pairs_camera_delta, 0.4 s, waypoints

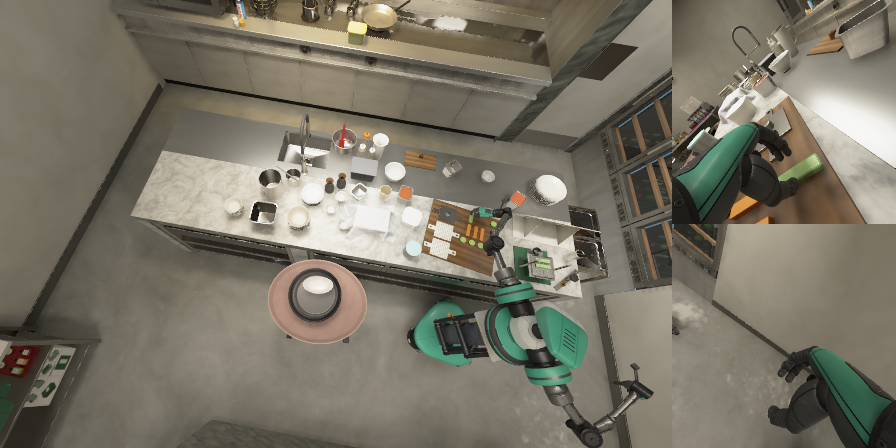R 1547 868 1517, -6 37 93, 98 21 -2, 43, tips 15 18 124, 24 76 125, 6 76 125, -10 41 66, -21 39 60. L 1041 -70 2094, -24 31 92, 91 40 10, 31, tips 15 -24 124, 24 -70 126, 7 -70 125, -10 -40 66, -21 -39 60. Base. Camera 1925, 5 -37 -93

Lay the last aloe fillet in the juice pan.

R: position x=+0 y=+0 z=+0 grip=+1 thumb thumb_x=+0 thumb_y=+0 thumb_z=+0 index index_x=+0 index_y=+0 index_z=+0 middle middle_x=+0 middle_y=+0 middle_z=+0 ring ring_x=+0 ring_y=+0 ring_z=+0 little little_x=+0 little_y=+0 little_z=+0 | L: position x=-3 y=+3 z=+5 rotation rx=+0.1 ry=+0.0 rz=+0.1 grip=-1 thumb thumb_x=+0 thumb_y=+0 thumb_z=+0 ring ring_x=+0 ring_y=+0 ring_z=-1 little little_x=+0 little_y=+0 little_z=+0 | base forward=+0 left=+0 turn_left=+0.0
